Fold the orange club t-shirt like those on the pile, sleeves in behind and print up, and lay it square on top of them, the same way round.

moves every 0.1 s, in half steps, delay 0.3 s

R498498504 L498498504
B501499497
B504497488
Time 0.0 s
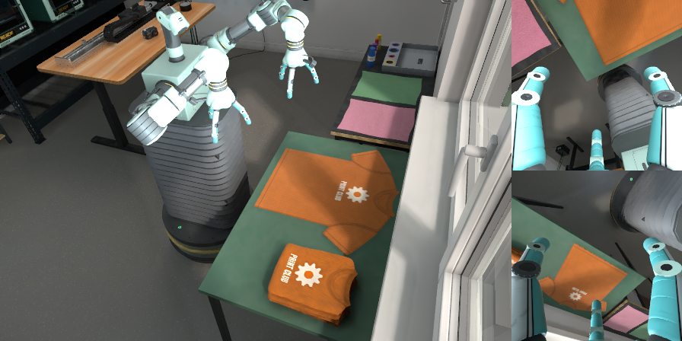C544 R457696517500600500535500594142t500418647i571541647m429541647e405662477 L523697576500600500465500406142t500582647i571459647m429459647e502648643

B509494477
R500498498 B514491465
B518488455
B521485445
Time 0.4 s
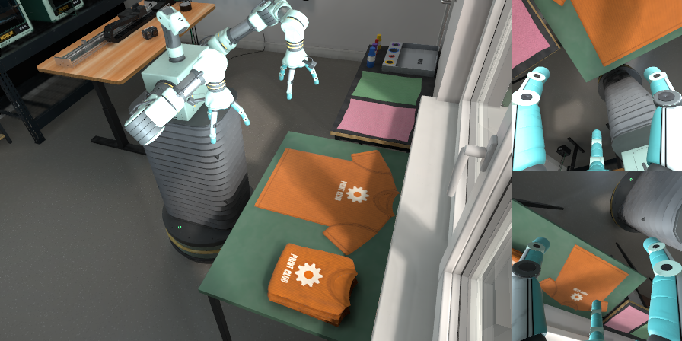C544 R454696514500600500538500592142t500418647i571541647m429541647e401662475 L522696571500600500462500408142t500582647i571459647m429459647e504648638

B523482437
B525480430
B527479426
B528478422
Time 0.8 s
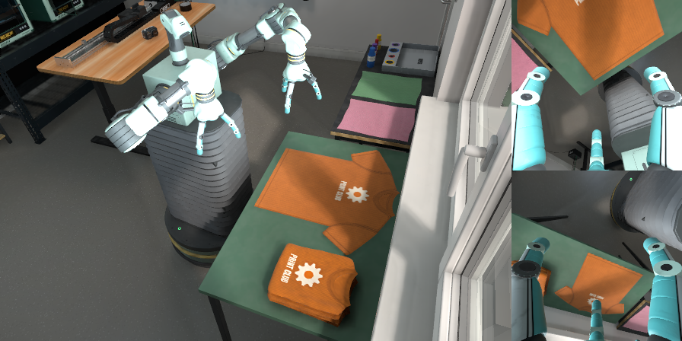C544 R444696497500600500552500585142t500418647i571541647m429541647e385662467 L520697543500600500448500415142t500582647i571459647m429459647e512649612

B529478421
B529478422
B528478424
B526479428
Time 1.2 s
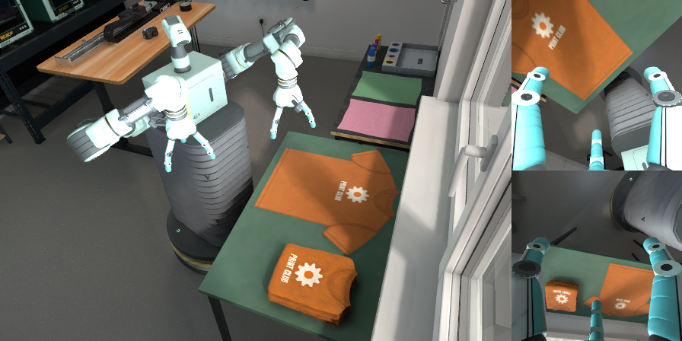C544 R426696478500600500568500573142t500418647i571541647m429541647e366662462 L510697508500600500432500427142t500582647i571459647m429459647e516648583

B524482434
L500496506 B522484442
B518487450
B515489460
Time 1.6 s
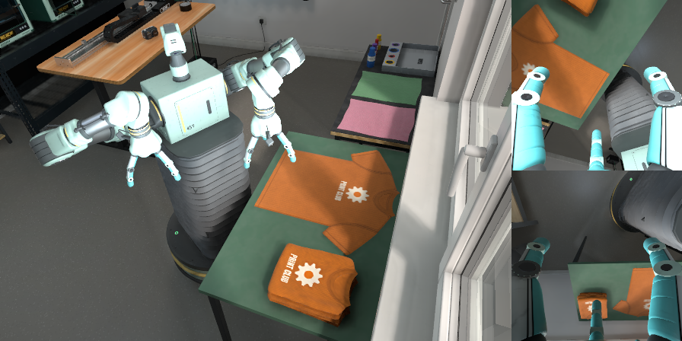C544 R402697462500600500583500556142t500418647i571541647m429541647e339662460 L490697473500600501417500444142t500582647i571459647m429459647e513648544

B511492471
B506496483
hold
hold
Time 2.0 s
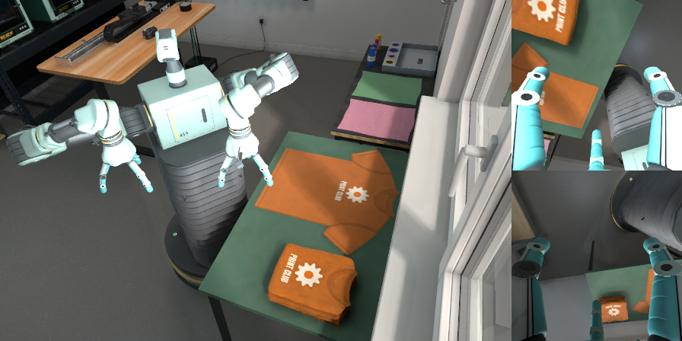C544 R385696455500600500590500543142t500418647i571541647m429541647e320662463 L474697452500600500410500457142t500582647i571459647m429459647e506648515

hold
hold
hold
hold
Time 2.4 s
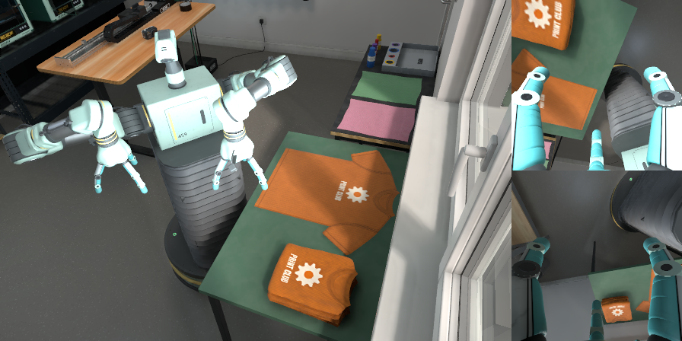C544 R384696456500600500591500542142t500418647i571541647m429541647e319662463 L473696452500600500409500458142t500582647i571459647m429459647e505648514

hold
hold
R512498505500498500500t500502500i499499500m501499500 L510500507t500498500i498501500m502501500
R520500505500494500500t500510500i492495500m508495500 L515502509t500490500i491505500m509505500
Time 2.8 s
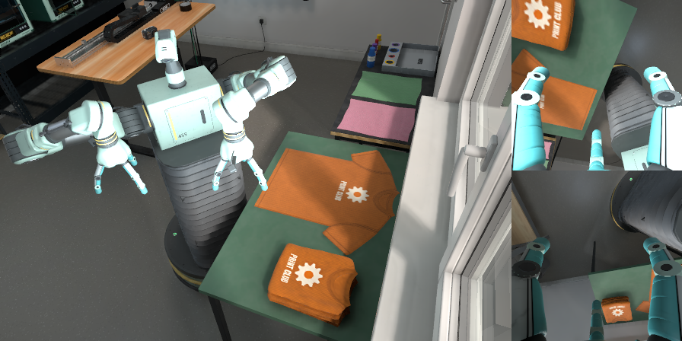C544 R383697455500600500591500542142t500418647i571541647m429541647e319662463 L472697451500600500409500458142t500582647i571459647m429459647e505648513

R534502506502492500500t500512500i490494500m510494500 L525506510498498498500t500488500i490506500m510506500
R544502507502488502500t500510500i491495500m509495500 L533506512t500490500i490506500m510506500
R555502510502486502500t500507499i491495499m509495499 L543508517498498496500t500493500i491505500m509505500
R563504511502484502500t500506500i491495500m509495500 L551510520498498496500t500494500i490506500m510505500
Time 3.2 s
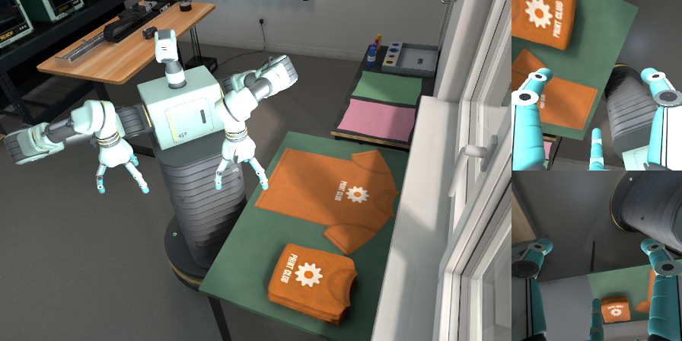C544 R385697456500600501590500544135t500425647i565538647m435538647e320662463 L474697452500600500409500458134t500575647i565462647m435462647e506649514

R575506513502480502500t500505500i491495500m509495500 L559512522496496494500t500495500i490506500m510506500
R583508514504478502500t500506500i491495500m509495500 L564514525496496494500t500494500i491505500m509505500
R591508517504476500500t500507500i496498500m504498500 L570516527496496494500t500493500i496502500m504502500
R593510517504474500500t500508500i496498500m504498500 L574518527496496494500t500492500i497502500m503502500
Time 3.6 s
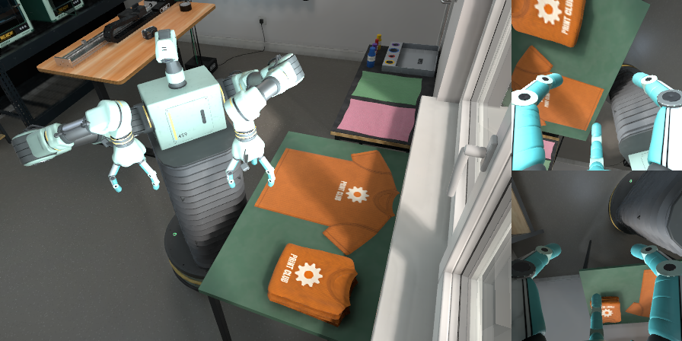C544 R395698457499600502586500552110t500435647i554531647m446531647e328660459 L482699454503600499410502456109t500565647i553469647m447469647e511649517

R595512519504474502500t500500501i499499500m501499500 L574520527496496494500t500501500i496502500m503502500
R593514521504474502500t500504500i488493499m512493499 L574520525496496494500t500492500i483510498m517510498
R591514523504474502500t500500499i499499500m501499500 L574520525496496494500t500497500i500500499m501500500
R588516524504474500500t500504499 L572522525496496494500i501499500m499500500
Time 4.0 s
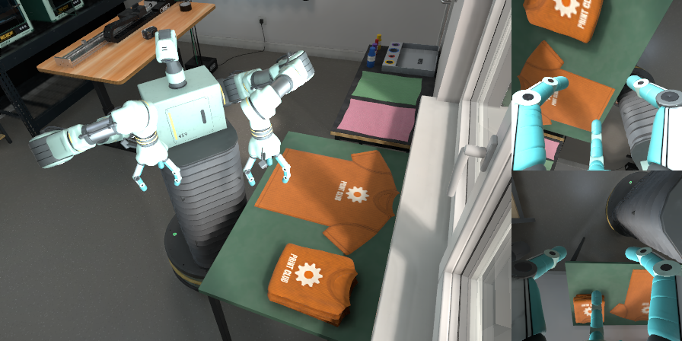C544 R412700459497600504577500564095t500443647i548527647m452527647e344659453 L495703458507600497411504454094t500557647i547473647m453473647e519650523

R586518526502474500500t500503500 L570522525496496494500t500500499i508495500m492496500
R584520528502474500500 L571524523496496494500
R582524530504474502500t500501500 L571526521496496494500t500499500m497498500
R580526532504474502500 L569528521496496494500
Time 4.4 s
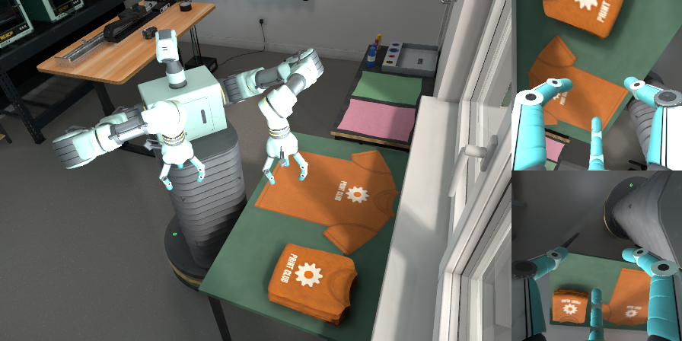C544 R430703463494600506564499577090t500446646i545526647m455526647e365659451 L510707463511599494413507451086t500554647i543475646m457475647e529654532

R576528535504474502500 L569528519496496494500
R573530539504474500500 L567530519496496494500
R569534543504472500500 L567532517496496494500
R567536545504472500500 L565534517497494492500
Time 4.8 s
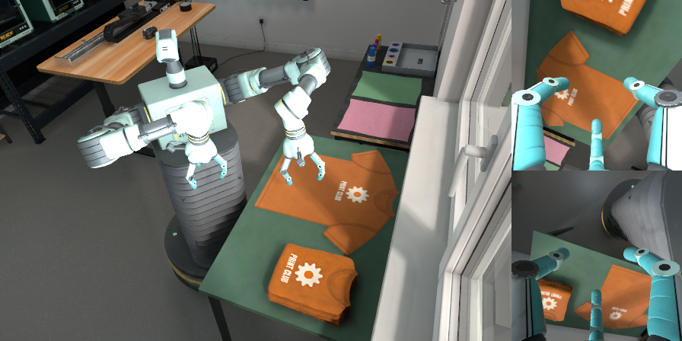C544 R443707468492599507552498585090t500447646i546526647m454526647e378660451 L521712466514599493414509449090t500553647i545474646m454474647e534656537

R565540547504472502500 L565536515497494492500
R563540549504472502500 L563536515497494492500
R560542552504472502500 L563538515495496492500
R558544554504472500500 L563540513495496492500
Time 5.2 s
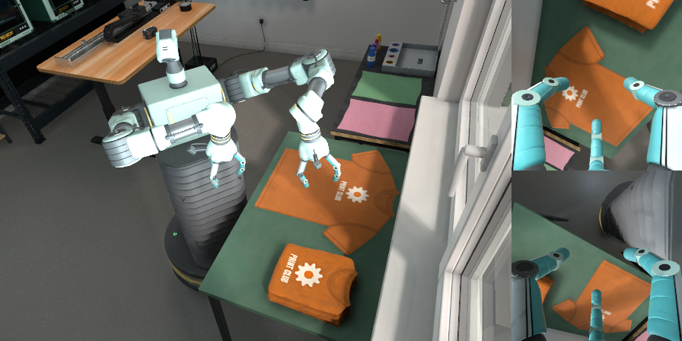C544 R456714475489599508536496593090t500447646i546526647m454526647e393662454 L534718469518598491416511447090t500553647i546473646m454474647e539660542

R556546556504472500500 L561542510495496492500
R554548558504472500500 L559542510496496494500
R552548558504474502500 L559542510496494494500
R550546558504474502500 L557540510496494494500
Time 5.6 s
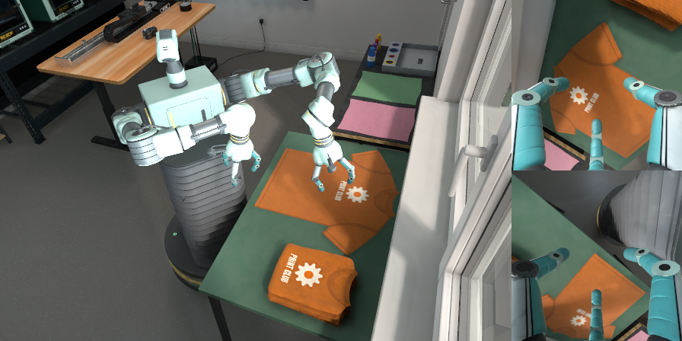C544 R469723486486599509517494598090t500447646i546526647m454526647e411668459 L548727471524596489419513444090t500553647i546473646m454474647e544667548

R544542553504476500500 L553538510497496492500
R539538547504480500500 L546534507496498494500
R531532540502482500500 L538528507496498494500
R526526534502486500500 L530522504
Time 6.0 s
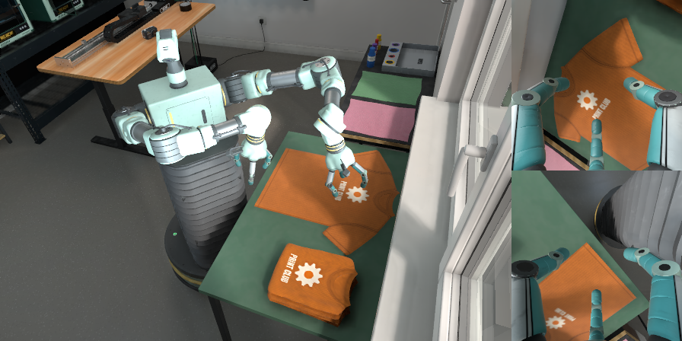C544 R478731495483598508503492600090t500447646i546526647m454526647e420672465 L558734472527595488421515441090t500553647i546473646m454474647e546671550

R520520528502488500500 L522516504498498496500
R513514521502492500500 L518512503
R507508513 L510506503498498498500
hold
